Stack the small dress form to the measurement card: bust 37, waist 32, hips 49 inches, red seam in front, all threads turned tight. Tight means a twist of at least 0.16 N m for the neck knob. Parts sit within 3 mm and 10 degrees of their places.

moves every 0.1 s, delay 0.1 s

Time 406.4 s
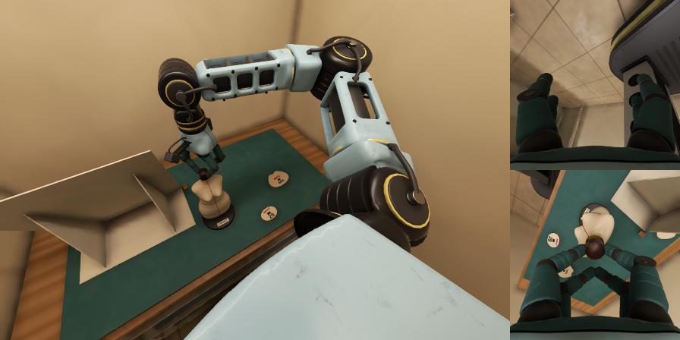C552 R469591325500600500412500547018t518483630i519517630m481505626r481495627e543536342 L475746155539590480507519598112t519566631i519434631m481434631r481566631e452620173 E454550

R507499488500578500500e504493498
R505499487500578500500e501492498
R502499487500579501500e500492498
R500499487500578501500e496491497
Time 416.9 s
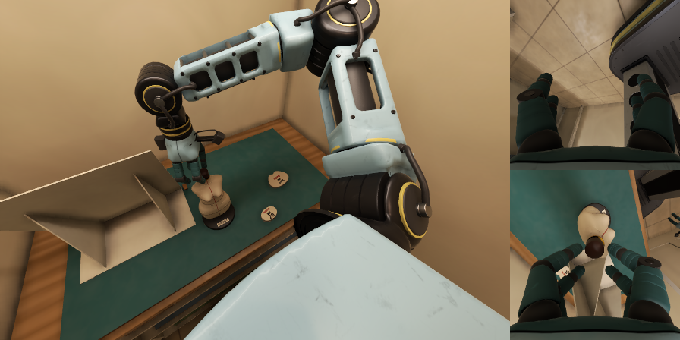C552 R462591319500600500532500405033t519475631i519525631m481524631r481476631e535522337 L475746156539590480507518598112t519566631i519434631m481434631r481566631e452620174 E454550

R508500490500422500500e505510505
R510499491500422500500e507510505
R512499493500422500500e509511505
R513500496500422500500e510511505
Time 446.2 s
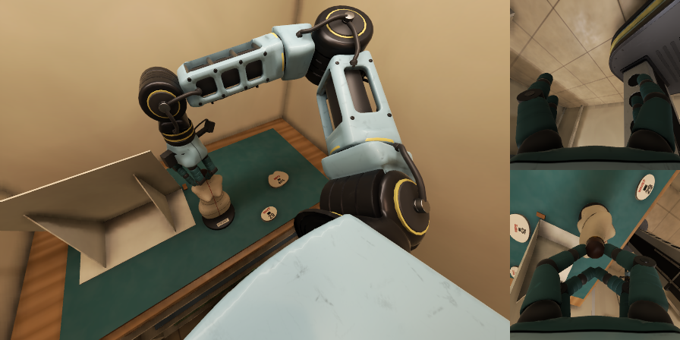C552 R464591316500600499584499446017t519484630i519517630m481505626r481495626e536526339 L475746155538590480507519598112t519566631i519434631m481434631r481566631e452620173 E454550

R499497500501513500500
hold
hold
hold
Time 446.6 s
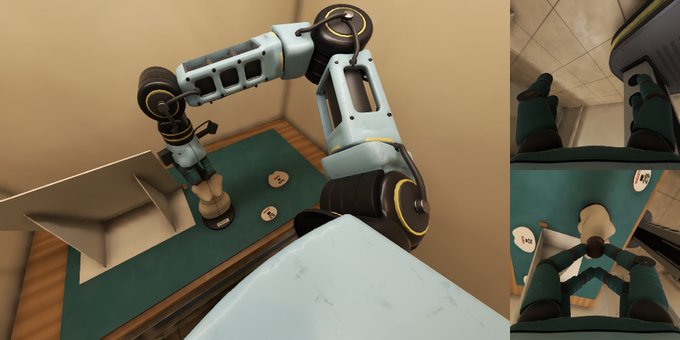C552 R463591317500600499576500435017t519484630i519517630m481505626r481495626e536526338 L475746155539590480507519598112t519566631i519434631m481434631r481566631e452620173 E454550

hold
R501497499500505500500
R500497500500510500500t500523488i499464477m500479485r500522486
R499497500500515500500i499465478m500479486r500521486
R499497501501518500500t500522489i499466479m500480487r500520487
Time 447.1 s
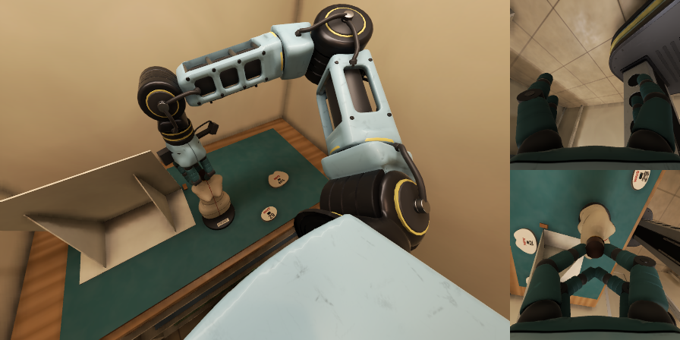C552 R463591317500600499572499431017t519483630i519517630m481505626r481495626e536526338 L475746155539590480507519598112t519566631i519434631m481434631r481566631e452620173 E454550

R499497501501519500500
R499497501501519500500e498493497
R499497501501519500500
R501499498500496500500
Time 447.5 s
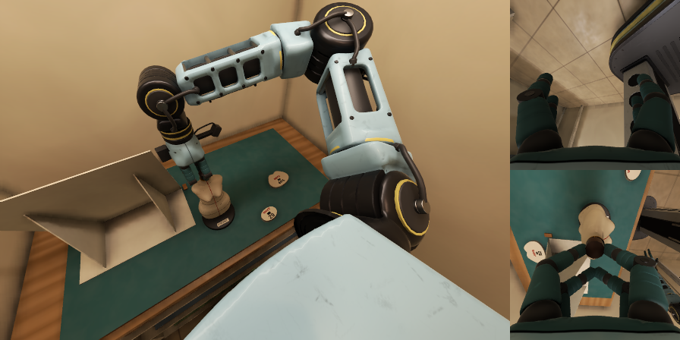C552 R462591318500600499557500418018t518483630i519517630m481505626r481495626e535525338 L475746155539590480507519598112t519566631i519434631m481434631r481566631e452620174 E454550

hold
hold
hold
hold
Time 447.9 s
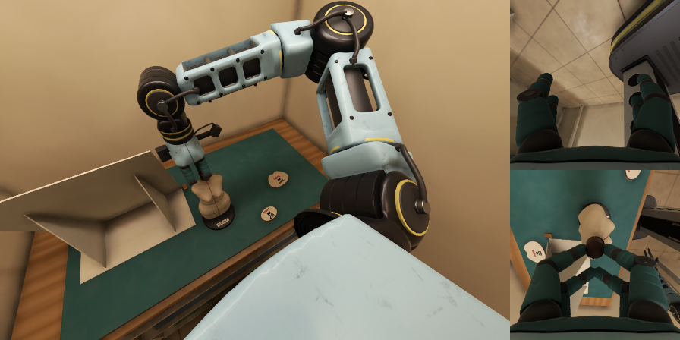C552 R462592317500600499561499421018t518483630i519517630m481505626r481495626e535525338 L475746155539590480507518598112t519566631i519434631m481434631r481566631e452620174 E454550

Rt500514494i500478490m500488493r500512493
R501498499t500502499i500496499m500498499r500502499
Rt500498500i500502500m500502500r500498500
Rt500497500i500504500m500503500r500497500
R501498499t500495500i500506500m500509501r500492501
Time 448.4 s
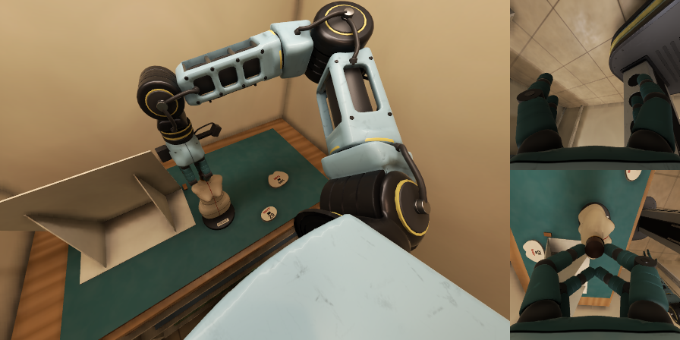C552 R462591317500600499562499421023t518480630i519520631m481507626r481492626e535525338 L475746155539590480507518598112t519566631i519434631m481434631r481566631e453620174 E454550

Rt500494500i500506500m500512503r500488503
Rt500496501i500503501m500513504r500488504
Rt500499500i500501500m500510503r500490503
Rm500507502r500494502
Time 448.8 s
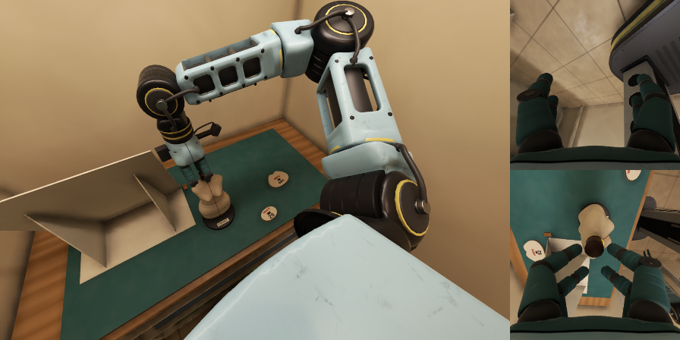C552 R462591318500600499562500421033t518475631i519524631m481519629r481481629e535525338 L475746156539590480507518598112t519566631i519434631m481434631r481566631e452620174 E454550

Rt500501500r500496501
hold
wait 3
R501501499m500501500
hold
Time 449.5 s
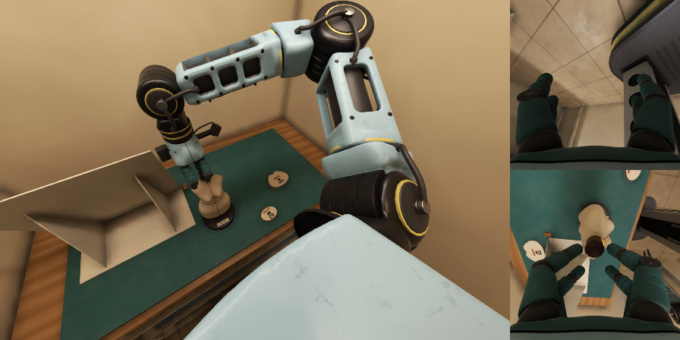C552 R462591317500600499562500421032t518476631i519524631m481524631r481476631e535525338 L475746156539590480507518598112t519566631i519434631m481434631r481566631e452620174 E454550

hold
hold
hold
R501499499500497500500
R501498499500494500500
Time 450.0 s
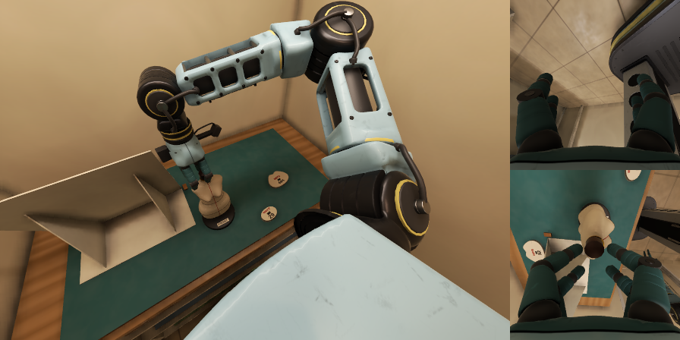C552 R462592317500600499562499421032t518476631i519524631m481524631r481476631e535525338 L475746156539590480507518598112t519566631i519434631m481434631r481566631e452620174 E454550

R501498499500494500500
Rt500505500i500495500m500495500r500505500
Rt500511500i500489500m500489500r500511500
Rt500511500i500489500m500489500
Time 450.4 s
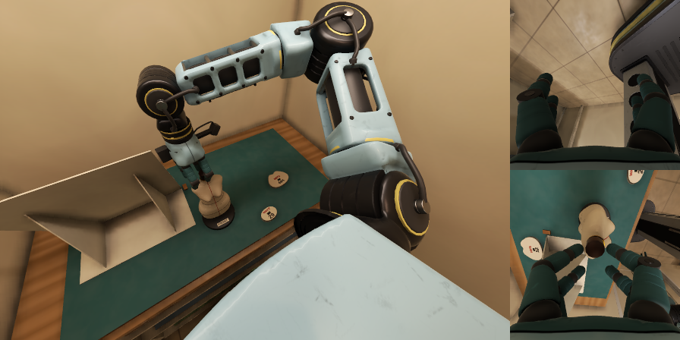C552 R462591317500600499566499425027t518479631i519522631m481522631r481478631e535525338 L475746156539590480507518598112t519566631i519434631m481434631r481566631e452620174 E454550

Rt500503499i500495499m500495499r500504499
Rt500512494i500480491m500483492r500516492
Rt500522488i500466480m500471482r500529482
Rt500526485i500461474m500469478r500531478
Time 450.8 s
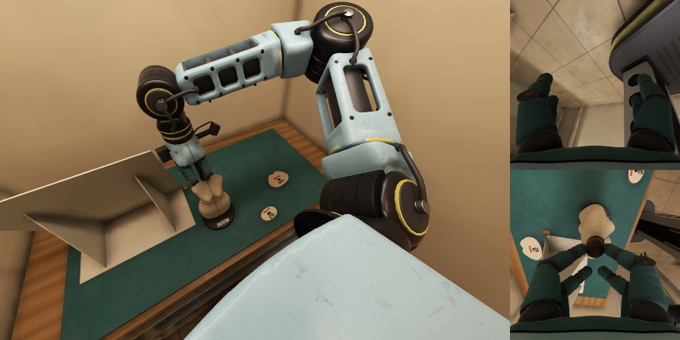C552 R463591317500600499566499425018t518483630i519517631m481505626r481494626e535525338 L475746155539590480507518598112t519566631i519434631m481434631r481566631e453620174 E454550

Rt500527486i500460474m500474482r500526482
Rt500527486
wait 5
R501497499
hold
hold
R501497500501505500500
R500497501501511500500
R500497501501515500500
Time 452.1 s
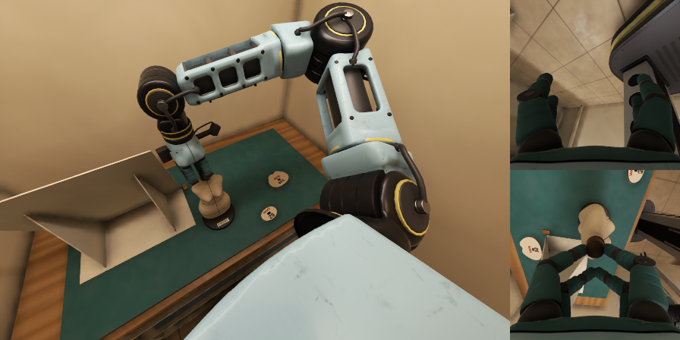C552 R463591317500600499565499424017t518484630i519517631m481505626r481495626e536525338 L475746155539590480507519598112t519566631i519434631m481434631r481566631e453620174 E454550

R499497502501517500500
R499497502501518500500
R499497502501518500500
R501499499500499500500
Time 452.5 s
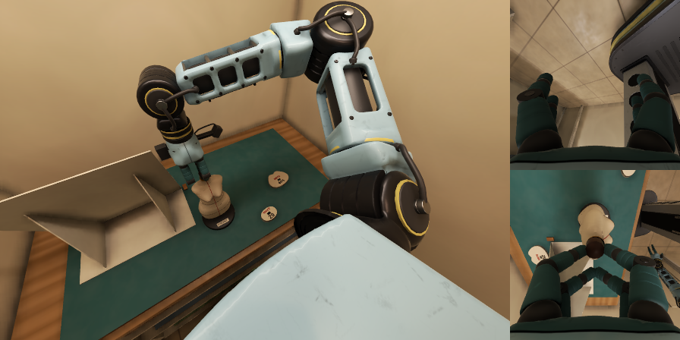C552 R462591318500600499552499415018t517483630i519517631m481505626r481495626e535525338 L475746155538590480507519598112t519566631i519434631m481434631r481566631e452620174 E454550

Rt502527486i499460473
hold
hold
R501499499
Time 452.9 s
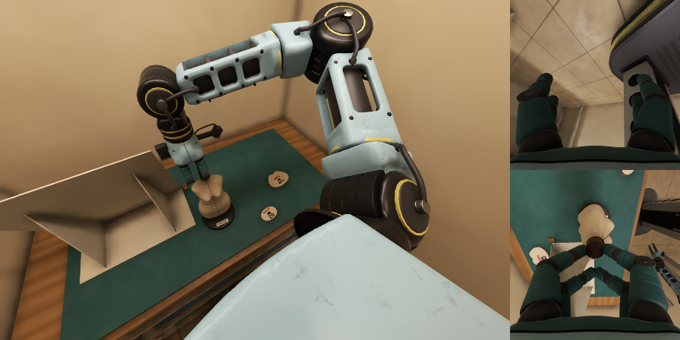C552 R462591318500600499553499415017t518483630i519517630m481505626r481495626e535525338 L475746155539590480507518598112t519566631i519434631m481434631r481566631e453620174 E454550

Rt501525488i499463477m500477484r500523484
Rt500512496i499481492m500489494r500511494
R501498499t500499500i500501500m500501500r500499500
Rt500498500i500503500m500502500r500498500
R501498499t500496500i500504500m500504500r500496500
Rt501487500i500513500m500517503r500483503
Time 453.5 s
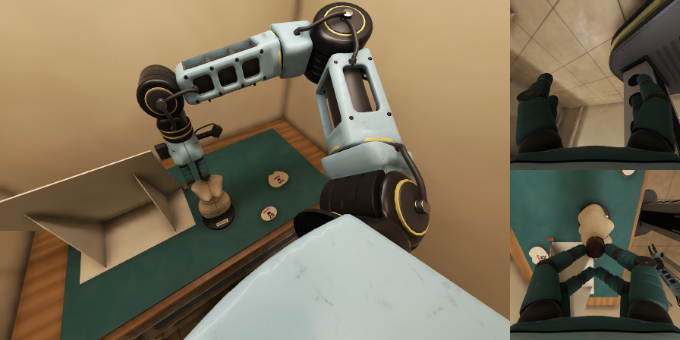C552 R462591318500600499553499415023t517481631i519520631m481507627r481493626e535525338 L475746155539590480507518598112t519566631i519434631m481434631r481566631e453620174 E454550

Rt501477500i500520500m500526504r500474504
R501494499t501485500i500515500m500525504r500475504
R501486499m500517502r500483502
R501474499r500491501
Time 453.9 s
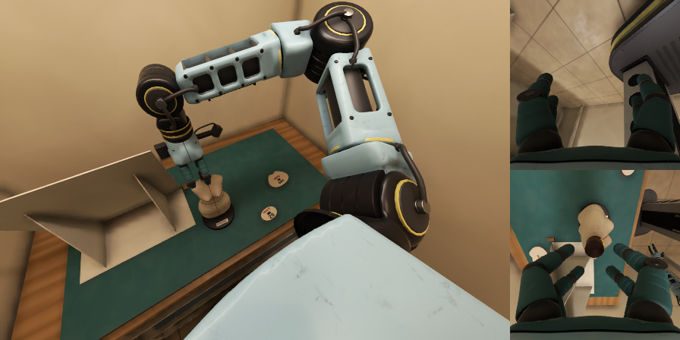C552 R462590318500600499553499415059t518462631i519536631m481531631r481469630e535525338 L475746156539590480507518598112t519566631i519434631m481434631r481566631e452620174 E454550

R501464499m500505500
R501457499
R501454499r500498500
R501457499e501485492
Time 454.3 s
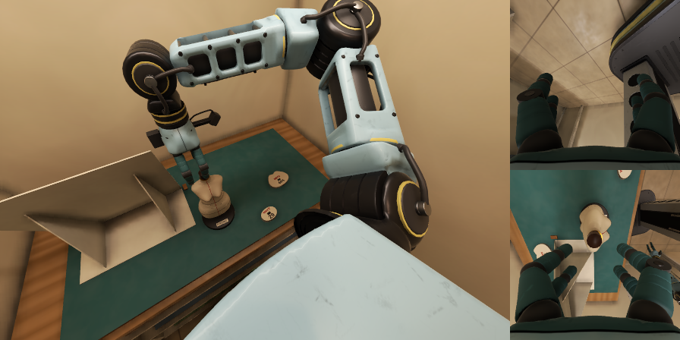C552 R462581318500600499553499415060t519462631i519538631m481537631r481463631e536523337 L475746155539590480507518598112t519566631i519434631m481434631r481566631e452620174 E454550

R501464499e500486492
R501476499
hold
hold
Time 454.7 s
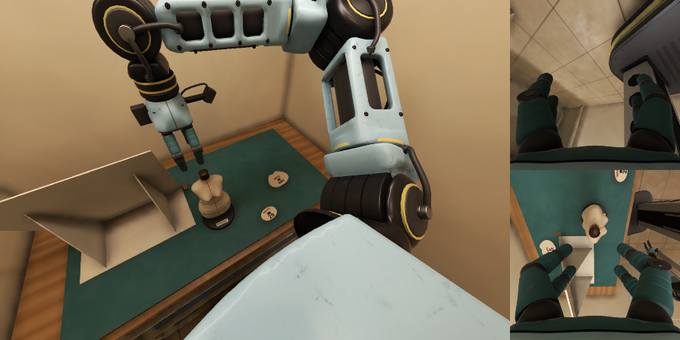C552 R462569318500600499553499415060t519462631i519538631m481538631r481462631e537518335 L475746156539590480507518598112t519566631i519434631m481434631r481566631e453620174 E454550

R501498499
hold
R501499499
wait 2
R501500499
R501501499
hold
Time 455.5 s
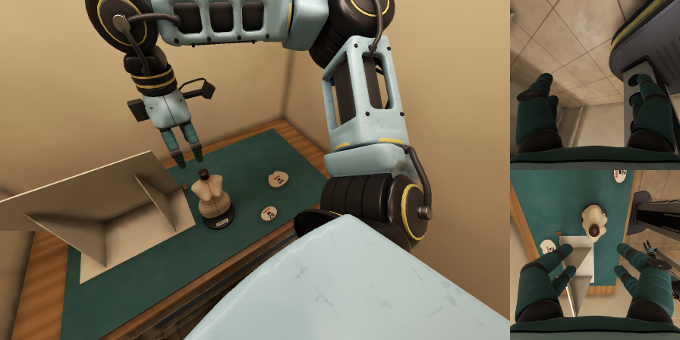C552 R462568318500600499553499415060t519462631i519538631m481538631r481462631e537518334 L475746156539590480507518598112t519566631i519434631m481434631r481566631e453620174 E454550

hold
hold
hold
hold
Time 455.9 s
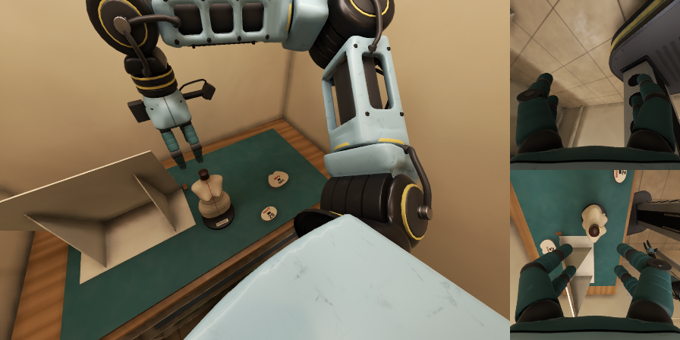C552 R462568318500600499553499415060t519462631i519538631m481538631r481462631e537518335 L475746156539590480507518598112t519566631i519434631m481434631r481566631e453620174 E454550

hold
hold
hold
hold
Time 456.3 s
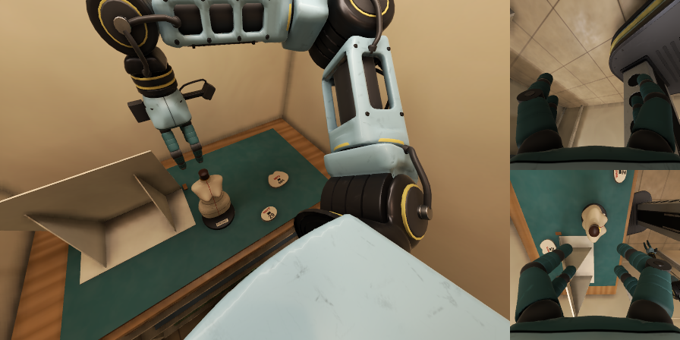C552 R462568318500600499553499415060t519462631i519538631m481538631r481462631e537518335 L475746156539590480507518598112t519566631i519434631m481434631r481566631e453620174 E454550

hold
hold
hold
hold
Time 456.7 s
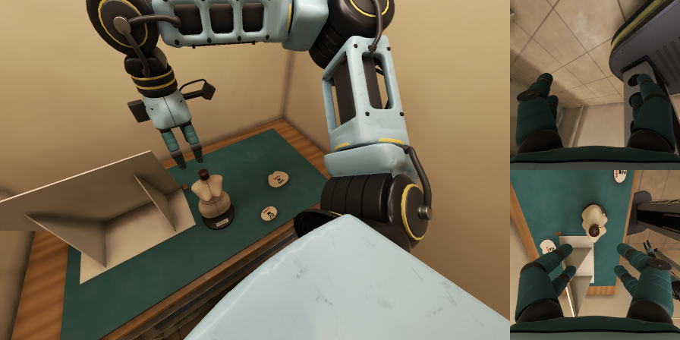C552 R462568318500600499553499415060t519462631i519538631m481538631r481462631e537518335 L475746156539590480507518598112t519566631i519434631m481434631r481566631e453620174 E454550

done
